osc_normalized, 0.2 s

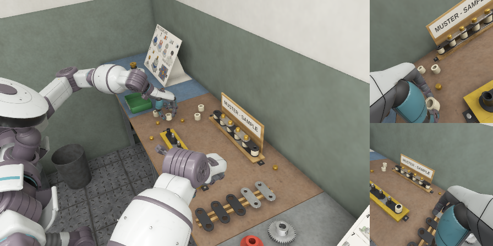R 635 -334 1024, -6 25 -97, 97 26 0, 54, tips 22 7 153, 21 108 155, 9 54 93. L 732 267 897, 1 0 -100, -100 -1 -1, 12, tips 22 -35 153, 23 -80 154, 9 -54 85. Base. Camera 391 -887 1693, 28 76 -58, 91 -41 -10

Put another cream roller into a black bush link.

[0.000, 0.000, 0.000, 0.000, 0.000, 0.000, 0.10, 0.000, 0.000, 0.000, 0.000, 0.000, 0.000, 0.000, 0.000, 0.000, -0.040, -0.235, 0.116, 0.000, 0.000, 0.000, 1.00, 0.000, 0.000, 0.000, 0.000, 0.000, 0.000, 0.000, -0.001, -0.012, 0.000, 0.000, 0.000]
